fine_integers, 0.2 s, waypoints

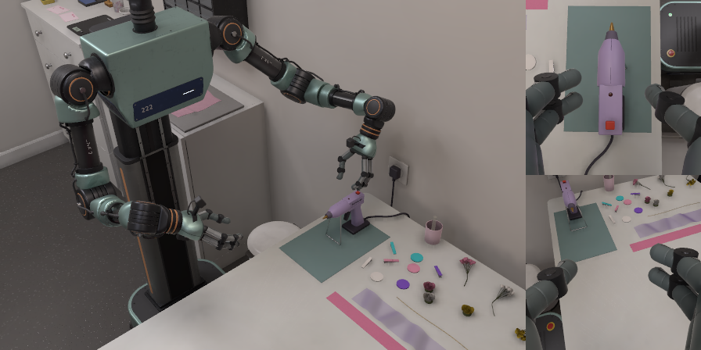R 507 -80 1041, 26 83 -50, 96 -29 0, 64, tips 0 -41 145, 12 40 146, -12 40 146. L 476 379 948, 1 -52 -85, -100 3 -4, 56, tips 0 37 146, 12 -36 147, -12 -36 147. Camera 1469 -655 2030, -65 47 -59, 62 79 -6
50746,-8039,104084,-18475,-13682,-10751,6370,0,-4114,14521,1152,3966,14612,-1151,3966,14612,47563,37940,94824,18772,-19610,5679,5584,0,3721,14580,1151,-3573,14670,-1151,-3574,14670

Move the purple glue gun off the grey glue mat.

50740,-8053,104082,-18471,-13684,-10750,6398,0,-4144,14523,1151,4001,14615,-1152,4001,14615,47953,37265,94796,18971,-19302,5343,5610,0,3778,14505,1151,-3566,14692,-1152,-3566,14692
